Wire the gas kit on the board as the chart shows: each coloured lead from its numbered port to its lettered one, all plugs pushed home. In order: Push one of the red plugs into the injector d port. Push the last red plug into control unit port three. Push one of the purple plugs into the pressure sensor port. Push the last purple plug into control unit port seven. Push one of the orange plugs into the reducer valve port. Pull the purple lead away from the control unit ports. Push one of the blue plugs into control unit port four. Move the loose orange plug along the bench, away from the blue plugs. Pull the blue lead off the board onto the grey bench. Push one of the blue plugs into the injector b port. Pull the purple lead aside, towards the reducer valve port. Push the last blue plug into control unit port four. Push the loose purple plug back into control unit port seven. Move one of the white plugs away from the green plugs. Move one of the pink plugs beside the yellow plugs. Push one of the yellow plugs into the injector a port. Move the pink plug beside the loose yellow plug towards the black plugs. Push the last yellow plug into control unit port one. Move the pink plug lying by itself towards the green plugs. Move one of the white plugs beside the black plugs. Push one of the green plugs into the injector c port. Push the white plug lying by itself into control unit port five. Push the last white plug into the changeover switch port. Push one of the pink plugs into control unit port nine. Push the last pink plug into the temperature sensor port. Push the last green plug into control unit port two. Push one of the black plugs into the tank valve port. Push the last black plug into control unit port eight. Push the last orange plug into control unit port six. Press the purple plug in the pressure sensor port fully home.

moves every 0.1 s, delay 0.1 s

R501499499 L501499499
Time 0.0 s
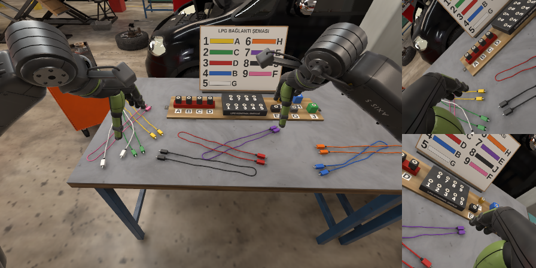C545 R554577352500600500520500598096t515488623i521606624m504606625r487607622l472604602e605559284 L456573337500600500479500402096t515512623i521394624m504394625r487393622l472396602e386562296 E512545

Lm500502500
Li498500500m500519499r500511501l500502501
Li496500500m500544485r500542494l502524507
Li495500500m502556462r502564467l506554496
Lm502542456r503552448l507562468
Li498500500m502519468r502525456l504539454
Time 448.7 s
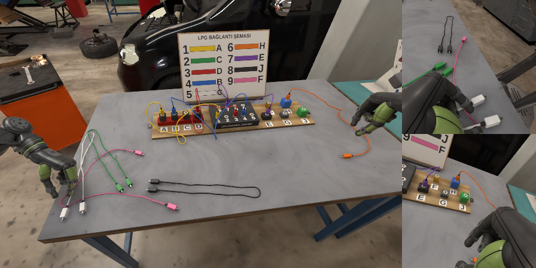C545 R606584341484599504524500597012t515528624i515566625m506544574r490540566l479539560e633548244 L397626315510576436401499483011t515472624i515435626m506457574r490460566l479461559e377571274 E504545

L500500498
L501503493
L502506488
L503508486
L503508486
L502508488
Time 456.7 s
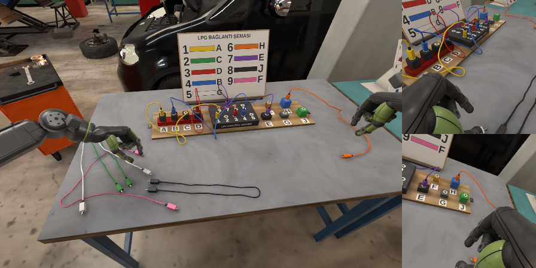C545 R606584341483599504524500597012t515528624i515566625m506544574r490540566l479539560e632548244 L445612341552577463442500418011t515472624i515434626m506457574r490460566l479461560e375568272 E504545

L455501485500508499500
L458511485500508500500
L467516487499507500500
L480520491499506500500
L493525494500505500500
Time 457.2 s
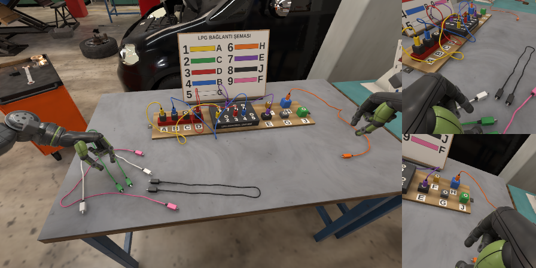C545 R606584342484599504524500597012t515528624i515566625m506544574r490540566l479539560e633548244 L425616334547576456432500427011t515472624i515434626m506457574r490460566l479461560e372566266 E504545

L500525496500504500500
L502519497
L501511498
hold
hold
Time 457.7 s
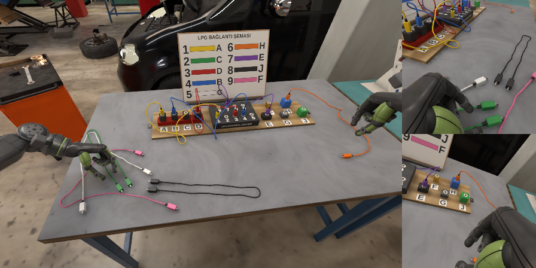C545 R606584341484599504524500597012t515528624i515566625m506544574r490540566l479539560e633548244 L424626332545576454429500430011t515472624i515434626m506457574r490460566l479461560e374571268 E504545

hold
L505503494
L509506489
L510507488500499501500
L509507488
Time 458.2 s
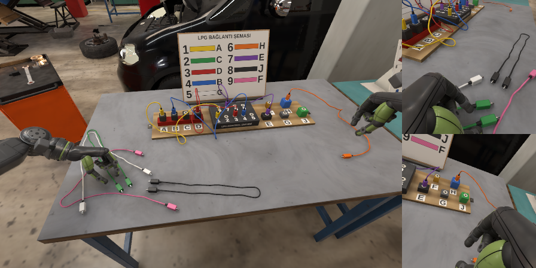C545 R606584341484599504524500597012t515528624i515566625m506544574r490540566l479539560e633548244 L427628330545576454429500430011t515472624i515434626m506457574r490460566l479461560e373571267 E504545

L508508490e498498497
L507509493e499498499
L505508494501500500500
L504507494
L503504496
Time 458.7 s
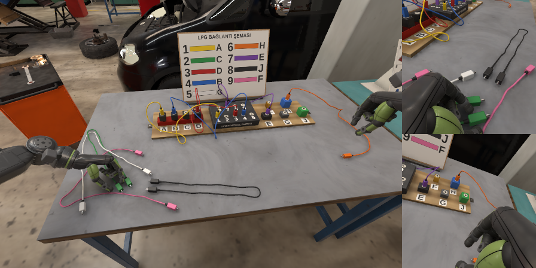C545 R606584342484599504524500597012t515528624i515566625m506544574r490540566l479539560e633548244 L431633326545577454429499429011t515472624i515434626m506457574r490460566l479461560e372569265 E504545

L502502497
L502502497
hold
Lt500496500i500506500
hold
Li501506500
Lt500501500i501507500
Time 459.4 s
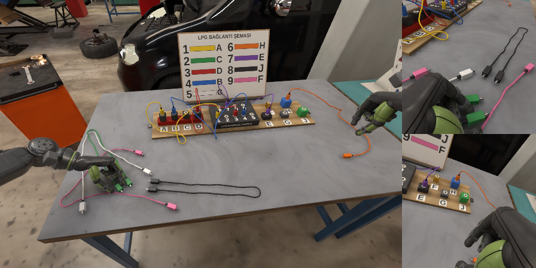C545 R606584342484599504524500597012t515528624i515566625m506544574r490540566l479539560e633548244 L431633325545577455429499429009t515471624i515438626m506457574r490460566l479461560e372570265 E504545

Lt500501500i501506500
Lt501495499i501505498
Lt501483496i502514494m500500498r500500498l500499498
Lt503472490i505523488m501500497r500500497l501500497
Lt504466487i506527486l501499497
